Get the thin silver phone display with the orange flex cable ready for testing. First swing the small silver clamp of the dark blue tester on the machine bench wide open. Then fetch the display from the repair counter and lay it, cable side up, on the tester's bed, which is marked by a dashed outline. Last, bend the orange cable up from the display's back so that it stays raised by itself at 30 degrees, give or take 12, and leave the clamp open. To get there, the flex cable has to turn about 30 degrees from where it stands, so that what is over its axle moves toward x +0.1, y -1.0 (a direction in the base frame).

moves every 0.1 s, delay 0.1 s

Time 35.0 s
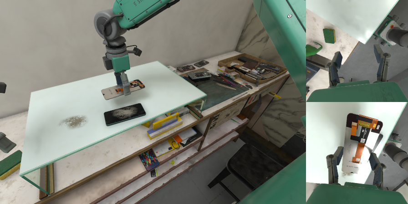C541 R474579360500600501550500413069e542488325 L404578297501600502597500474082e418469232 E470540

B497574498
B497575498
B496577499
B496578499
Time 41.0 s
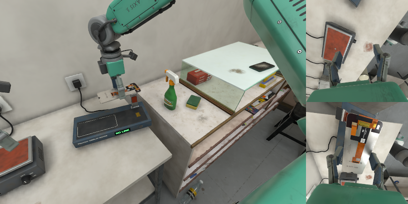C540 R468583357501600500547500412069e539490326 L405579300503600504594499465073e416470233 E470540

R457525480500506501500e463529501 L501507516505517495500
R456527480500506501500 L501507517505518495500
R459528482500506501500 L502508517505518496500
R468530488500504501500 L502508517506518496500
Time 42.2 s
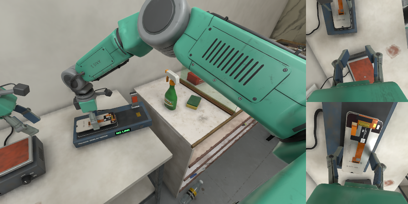C540 R441616350500600500536500407069e512520325 L407590322529595513544499410045e390494241 E470540

R502498499 L503502506502507499500
hold
hold
hold
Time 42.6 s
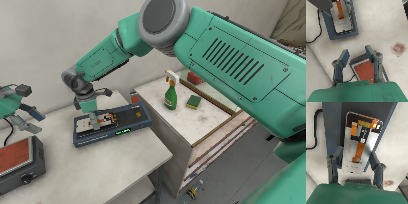C540 R441616350500600500536500407069e512520325 L408591324532594512536500407045e387498243 E470540

hold
hold
L502498500
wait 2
L502498499
hold
R501499499
R502503499
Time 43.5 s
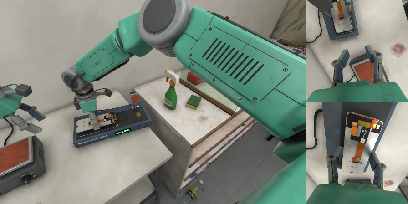C540 R441616350500600500536500407069e512520325 L408591324532594512536500407045e388498243 E470540

R502508499501500500500
R502510500
R502508500
R502505500
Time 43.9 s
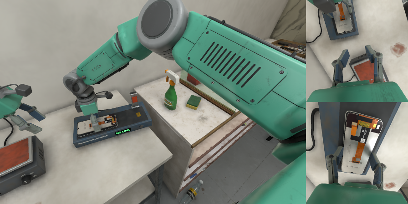C540 R441620350500600500536500407069e511522326 L408591324532594512536500407045e388498243 E470540

R502504499
R501502499
R501500499500500500510
R501498499500500500507
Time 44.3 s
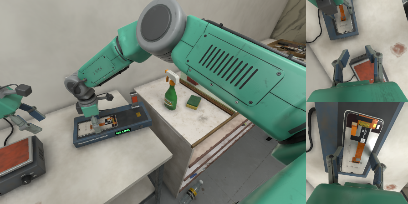C540 R441622350500600500536500407069e511523326 L408591324532594512536500407045e388498243 E470540

hold
hold
hold
hold
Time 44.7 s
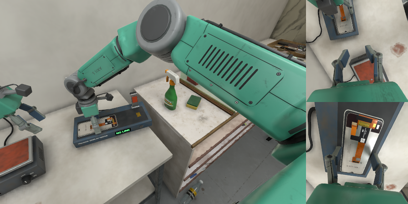C540 R441622350501600500536500407076e511523326 L408591324532594512536500407045e388498243 E470540

R502499500
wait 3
R501493499
R502488499500500501500
R506487500499500505500
R510490501497500509500 L502499500
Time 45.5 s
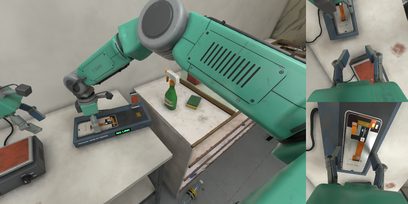C540 R441619350499600500536501407076e511522326 L408591324532594512536500407045e388498243 E470540

R514493502495500513500 L506501504500500499500
R516495501493500515500 L513504508501500499500
R517497501493500517500 L522510515501500498500
R517496501493500517500 L530515522501500497500
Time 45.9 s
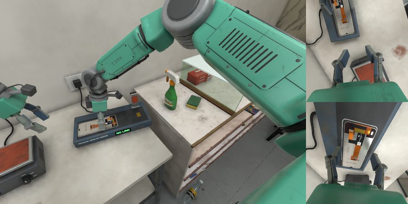C540 R447617350481598493536500407076e524517333 L411593327533593513536500407045e388500245 E470540

R517496501493500517500 L536519528502500496500
R516497501493500516500 L540521530502500496500
R513499501495500513500 L542522531502500496500
R510501500496500509500 L541522530502500495500
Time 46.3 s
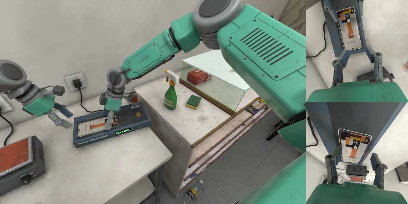C540 R453616351459590485535500406076e543520342 L425601338538591514536499407045e394508255 E470540

R505504499498499505500e510514506 L534521524502500496500
R502507499 L526520517502500498500
R499504498500500500500 L520519511502500499500
L516520506
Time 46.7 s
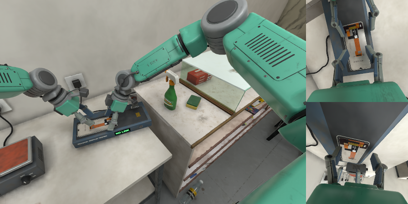C541 R454619351453586482536500407076e549524344 L439611348542589515535500406045e402520264 E470540

L511518503
L507514501
L503509500
L501507498
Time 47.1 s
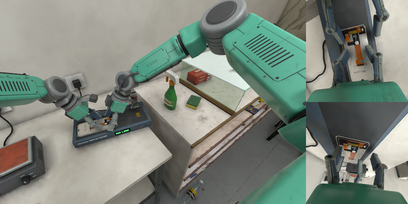C541 R454619351453586482536500407076e549524344 L443618350543589516535500406045e406527268 E470540

L500506498
L500506498
hold
hold
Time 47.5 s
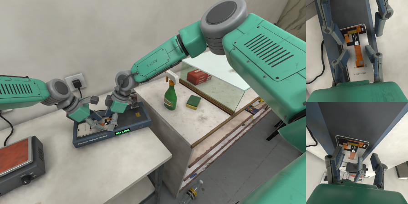C540 R454619351453587482536500407076e548524345 L443620350543589517535500406045e406529269 E470540

hold
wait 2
R498499499
hold
R498499499
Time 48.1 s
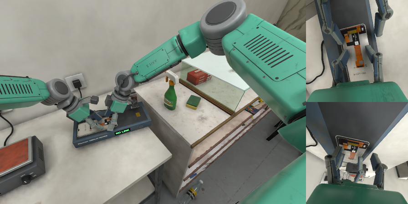C540 R453619351453586482536500407076e548525345 L443620350543589516535500406045e406529269 E470540

hold
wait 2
R499501499
R499503499
hold
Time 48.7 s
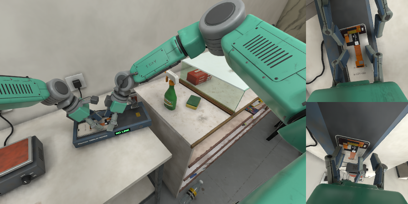C540 R453619351453587482536500407076e548525345 L443620350543589516535500406045e406529269 E470540

hold
R500498498
R500499497
R501499497
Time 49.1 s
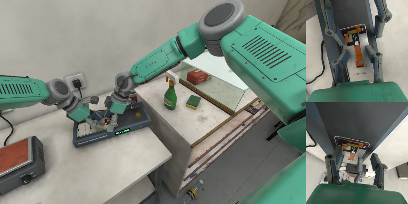C540 R453620351453587482536500407076e547526345 L443620350543589516535500406045e406529269 E470540

R501500497
hold
hold
hold
R500497498
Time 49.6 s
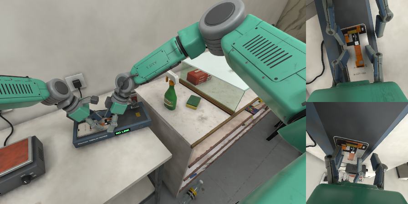C540 R454620350453586483536501407076e548525345 L443620350543589516535500406045e406529269 E470540

R500495497
R500494497
R499494497
R498494501
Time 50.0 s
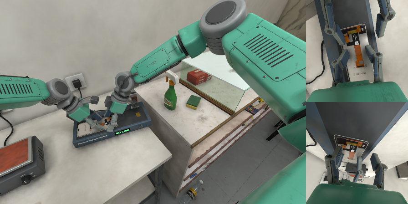C540 R454619350453587482536500407076e548524345 L443620350543589516535500406045e406529269 E470540

R498496506
R498497513
R499498518500500500460
R499498518500500500460
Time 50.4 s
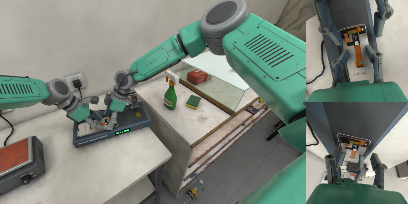C540 R453617353453587482536500407076e548525345 L443620350543589516535500406045e406529269 E470540

R499498515500500500460
R499499508
hold
R499501499500500499460
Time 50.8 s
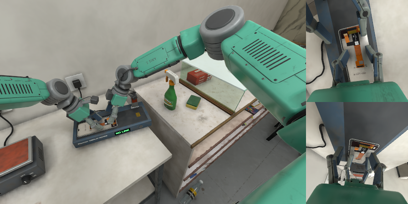C540 R453617359453586482536500407058e549529346 L443620350543589516535500406045e406529269 E470540

R499503499
R499505499
R500505500
hold
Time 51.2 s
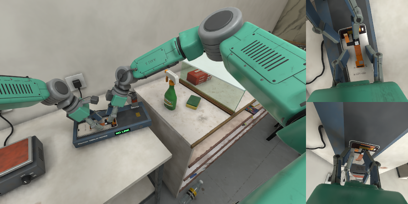C540 R453619359454587482536499407033e548529346 L443620350543589516535500406045e406529269 E470540

hold
R499499499500500500489
hold
R500500498500500500500
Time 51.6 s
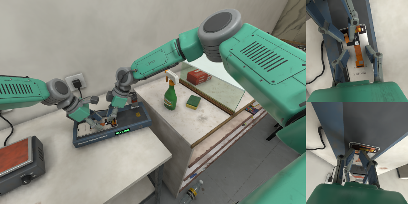C540 R453619360454587482536500407010e548530346 L443620350543589516535500406045e406529269 E470540

R500500498500500500496
hold
hold
R499496498 L500507498
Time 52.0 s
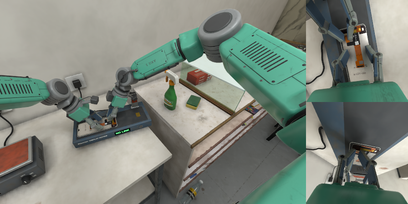C540 R453619359453587482536500407009e548530346 L443620350543589516535500406045e406529269 E470540

R498493497 L500508498
R496491497 L499510498
R495490496 L499511498500500500497
R494491496 L499513498500500500508
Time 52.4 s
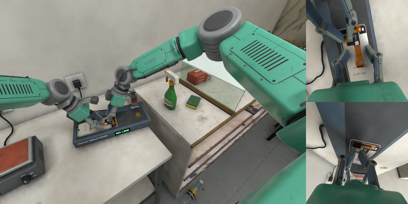C540 R452618359454587482536500407010e548529346 L443620350543589516535500406046e406529269 E470540

R492491496 L499514498
R492491496
R493491496
R495492497
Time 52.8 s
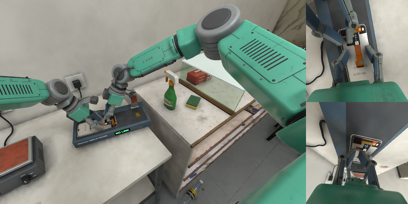C540 R450616359454587482535500407010e546528345 L443620351543589516535500406046e405530269 E470540

R497491497
R498491498
R499490498
R499490498
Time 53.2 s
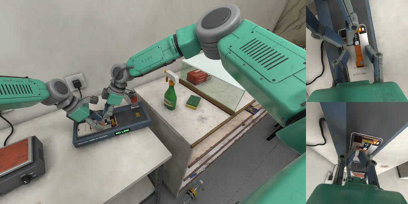C540 R450615358454587482536500407009e546528345 L443620350544589516535500406046e406530269 E470540

hold
hold
hold
hold
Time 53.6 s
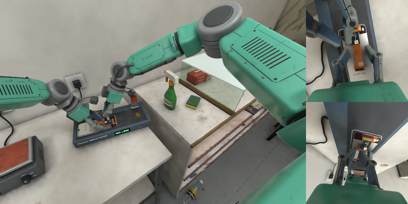C540 R449613359454587482536500407009e546527346 L443620351543589516535500406045e405530269 E470540

hold
R500498498499500502500 L499513498
R501496499498500505500 L499511498
R502495499497500506500 L500509498
R503495499497500506500 L500508498
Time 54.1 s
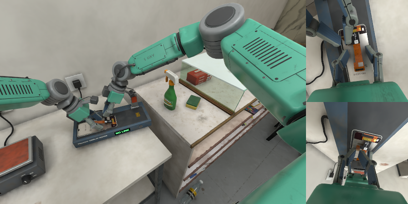C540 R450612359451585482536500407009e549528346 L443620351543589516535500406045e406530269 E470540

R503495499497500506500e512506503
R503495500497500505500e510508503
hold
hold
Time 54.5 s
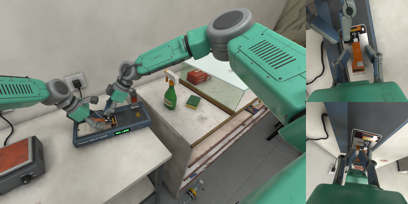C540 R451611359443579478536500407009e555531347 L443620350543589516535500406045e406530269 E470540

hold
R500499498500500500519
hold
hold
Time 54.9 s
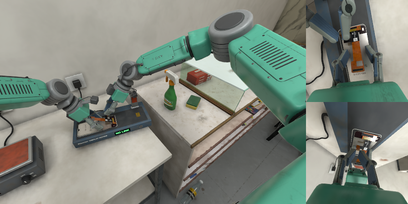C540 R452611359443579479536500407009e555530347 L443620350543589516535500406045e406530269 E470540

R500499498499500500500
hold
L499508498500500500490
hold
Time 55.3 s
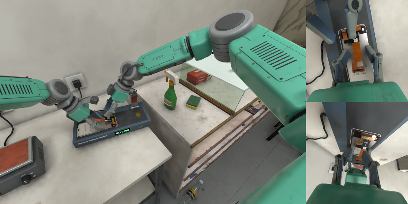C540 R452611359443579478536500407028e555531348 L443620351543589516535500406045e406530269 E470540

hold
hold
L500509498500500501504
R501497501 L500506498500500501508
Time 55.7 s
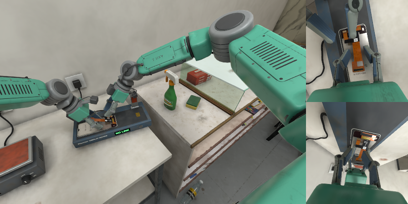C540 R452611359443579478536500407028e555531348 L443620351543589516535500406036e405530269 E470540

R504493502 L500501498
R508487503 L500494498500500500517
R512481503 L500484497
R515474497500500500540 L496477496
